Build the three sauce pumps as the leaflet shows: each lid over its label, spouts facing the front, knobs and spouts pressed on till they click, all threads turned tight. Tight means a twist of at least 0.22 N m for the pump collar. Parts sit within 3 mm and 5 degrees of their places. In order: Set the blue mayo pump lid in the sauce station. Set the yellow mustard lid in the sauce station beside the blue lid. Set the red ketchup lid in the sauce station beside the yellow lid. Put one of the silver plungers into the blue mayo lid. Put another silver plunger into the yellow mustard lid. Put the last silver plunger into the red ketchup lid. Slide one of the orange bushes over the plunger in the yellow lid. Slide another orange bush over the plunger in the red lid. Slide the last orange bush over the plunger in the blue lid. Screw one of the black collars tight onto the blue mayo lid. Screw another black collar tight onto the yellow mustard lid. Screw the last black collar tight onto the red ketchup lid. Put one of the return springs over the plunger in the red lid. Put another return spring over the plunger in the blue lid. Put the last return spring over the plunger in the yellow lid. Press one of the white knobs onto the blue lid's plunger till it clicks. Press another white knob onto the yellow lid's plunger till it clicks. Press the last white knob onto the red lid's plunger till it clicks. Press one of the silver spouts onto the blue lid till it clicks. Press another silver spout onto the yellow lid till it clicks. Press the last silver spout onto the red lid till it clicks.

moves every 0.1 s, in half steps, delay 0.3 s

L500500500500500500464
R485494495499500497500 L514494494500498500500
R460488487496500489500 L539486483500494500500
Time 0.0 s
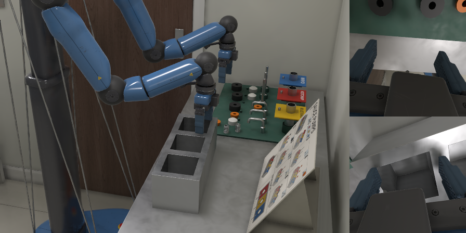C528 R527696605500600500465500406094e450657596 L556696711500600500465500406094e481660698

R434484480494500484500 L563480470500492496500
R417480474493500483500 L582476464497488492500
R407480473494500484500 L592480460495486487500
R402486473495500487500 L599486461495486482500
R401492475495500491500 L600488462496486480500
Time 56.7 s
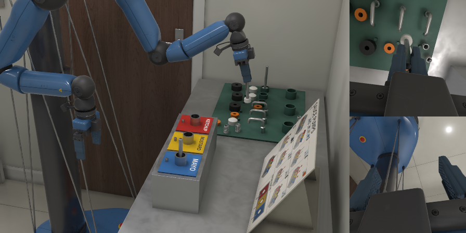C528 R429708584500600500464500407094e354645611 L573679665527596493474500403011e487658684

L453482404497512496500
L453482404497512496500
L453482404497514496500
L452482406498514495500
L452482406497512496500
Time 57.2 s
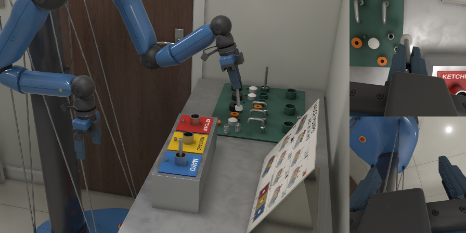C528 R429708584500600500464500407094e354645611 L558673636531594488462500407011e480660676

L451482403497512496500
L451482403497512496500
L452482406495512496500
L452482406495512496500
L452482406497512496500
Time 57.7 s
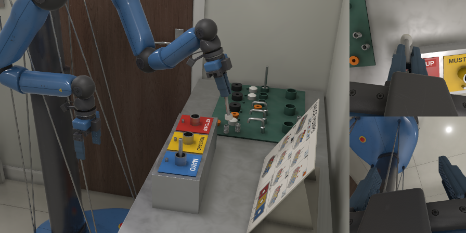C528 R429708584500600500464500407094e354645611 L545669609533593482451501413011e477658666

L453482409497512496500
L462486426497510496500
L473490449496506498500
L488494474
L496496494
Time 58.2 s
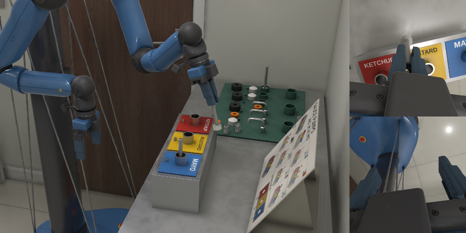C528 R429708584500600500464500407094e354645611 L532664584534591476442501419011e474654654

hold
hold
hold
B498505502
B494515507
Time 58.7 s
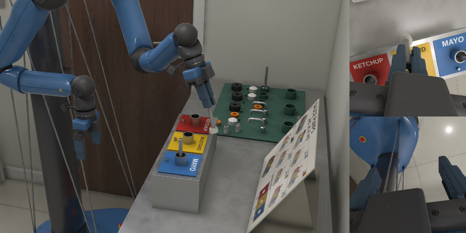C528 R429708584500600500464500407094e354645611 L529663579534591475441500420011e474653651

B489525512
B486533515
B484539517
B483542519
B483541519
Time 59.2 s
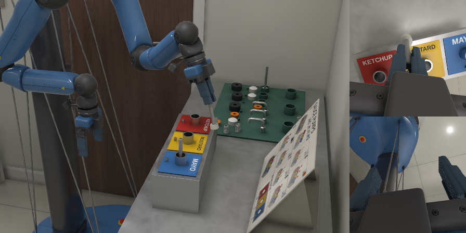C528 R431709592500600500467500406094e355645616 L531664589535591476443500418011e473653658

B485537517
B488530514
B491521510
B495511506
hold
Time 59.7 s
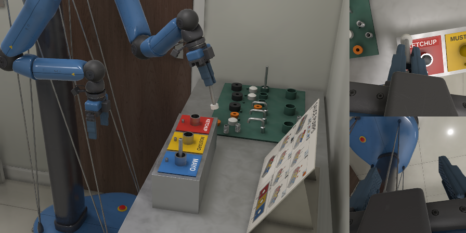C528 R433708617500600499473499404094e356645636 L533663620536591477448499415011e471653686

hold
L502502492
hold
hold
hold
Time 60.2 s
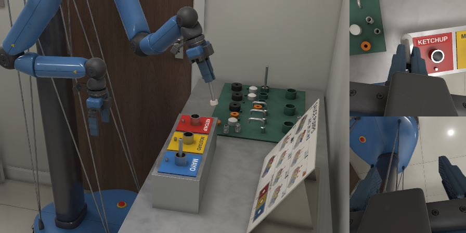C528 R433708623500600500475500403094e356645641 L533663628537591478450500414011e470653694

L489494477501502503500
L477490447504506506500
L470486424506510510500
L465484410508512511500
L461482406507512512500
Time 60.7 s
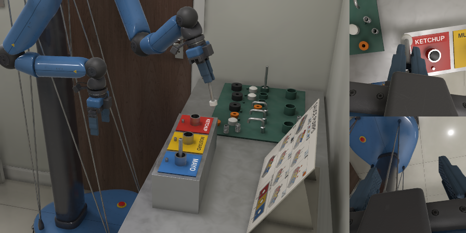C528 R433708623500600499475500403094e356645641 L532662625535591479449500414011e471652692

L459482409507512512500
L460482412507512512500
L463480411508514511500
L464474414506512510500
L467474420506510510500
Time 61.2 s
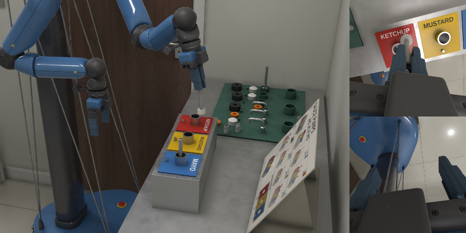C528 R434708622500600500475500403094e356645641 L523659602524596483440500420011e473639675

L476498440505508507500
L485524462
L494540484499502502500
L499542497
L501528503
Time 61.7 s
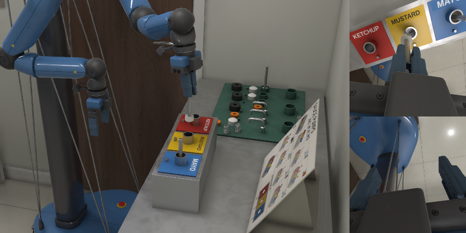C528 R433708622500600500475500403094e356645641 L513656580513599489432501426011e474617658

hold
hold
hold
hold
L502504496
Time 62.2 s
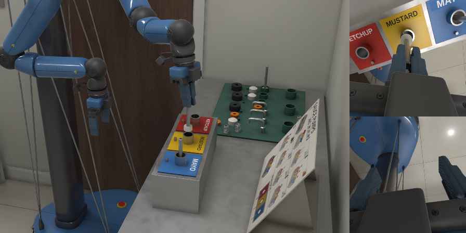C528 R434708623500600500475500403094e356645641 L513663579512599488432500427011e473617658

L501508494
L500514496
L501522498
L500530500
L500536500
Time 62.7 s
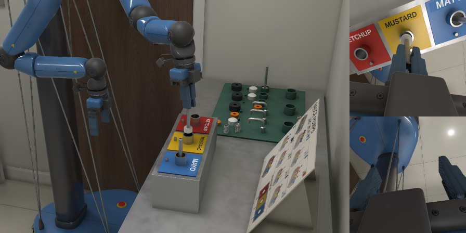C528 R434708623500600500475500403094e356645641 L513664578512599488432500427011e474616657

L500550500
L500560500
L499558502
L500546500
L500526500
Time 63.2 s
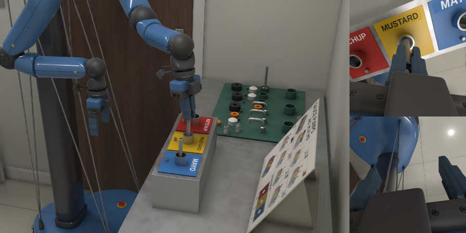C528 R433708623500600500475500403094e356645641 L513675578512599488432500427011e473617658

hold
hold
hold
L499502502502500501517
hold
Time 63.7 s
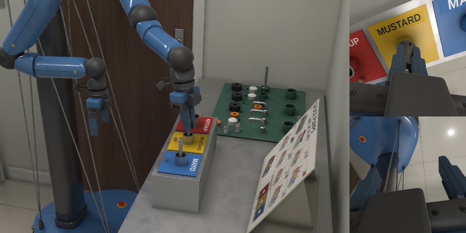C528 R433708623500600500475500403094e356645641 L513683578513598488432500427011e474616657

L500500500
L500500500
hold
hold
L499494502
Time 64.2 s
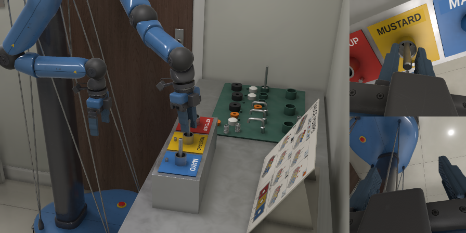C528 R434708623500600500475500403094e356645641 L513684578512599489432500427028e474615657

L500472500
L500446500498500499506
L502430505498498499500
L506428516
L522444542500494500500
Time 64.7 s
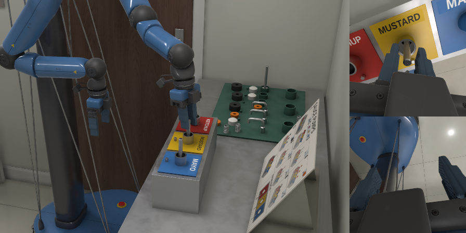C528 R434708623500600500475500403094e356645641 L513679578512599488432500427028e474616657

L538470569501490498500
L549492588499490497500
L551504593499490497500
L552512596499488497500
L550514595499486497500
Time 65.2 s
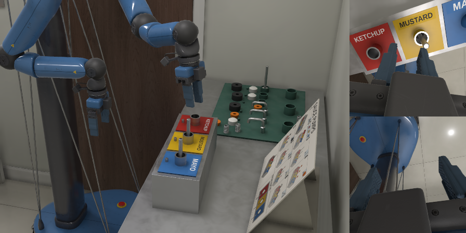C528 R433708623500600500475500403094e356645641 L519665588514598488436500423034e475625663

L548516594499488497500
L549516592499488497500
L551516593499488497500
L550516595499488497500
L550514595499486497500
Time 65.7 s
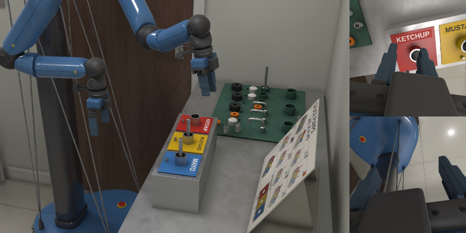C528 R434708623500600500475500403094e356645641 L533668614518598488445500417034e478640679

L549512592499486497500
L549512592500488496500
L549510592500488496500
L549510592499488497500
L549510592499488497500
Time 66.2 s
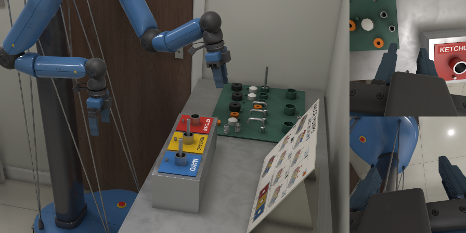C528 R434708623500600500475500403094e356645641 L547672640522597488455499411034e480649694

L551510593500486496500
L548510594500486496500
L549510592500488496500
L549508592499488497500
L548508594499486497500
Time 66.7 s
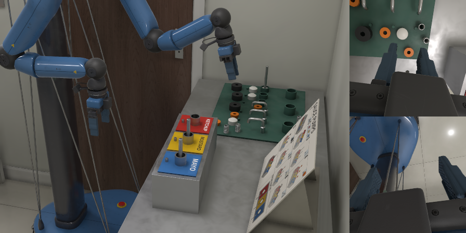C528 R434708623500600500475500403094e356645641 L560675666527596490466500406034e482653707

L548508594500486496500
L548508594502488496500
L548508594500488496500
L548506594500488496500
L548504594500488496500
